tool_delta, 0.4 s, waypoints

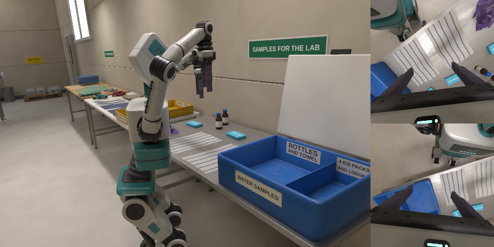R 88 195 1259, 0 100 0, -10 0 99, 128. L 73 309 1699, 0 100 0, -10 0 99, 128. Base. Camera 687, -2 28 96, 100 7 0

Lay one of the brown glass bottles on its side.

R500502500500500500500 L501502500500500500500 B505500486
